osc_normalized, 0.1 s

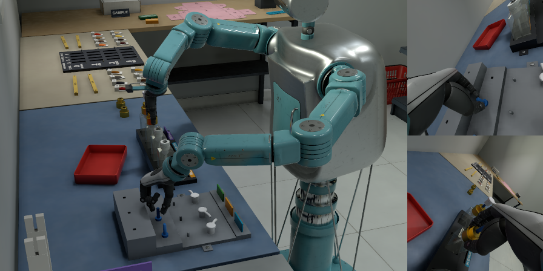R 551 -125 130, 0 0 -100, -14 -99 0, 27, tips 14 25 124, 25 67 126, 6 66 125. L 629 288 60, 0 0 -100, -76 65 0, 6, tips 15 -31 125, 15 -62 125, 7 -44 74. Base. Camera 861 1461 839, -26 -86 -43, -96 29 0

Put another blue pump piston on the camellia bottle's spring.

[-0.002, 0.001, -0.006, 0.000, 0.000, 0.000, 0.73, -0.012, -0.075, 0.025, 0.008, 0.045, 0.019, -0.001, 0.026, 0.013, 0.000, 0.000, 0.000, 0.000, 0.000, 0.000, 0.87, 0.000, 0.000, 0.000, 0.000, 0.000, 0.000, 0.000, 0.000, 0.000, 0.000, 0.000, 0.000]
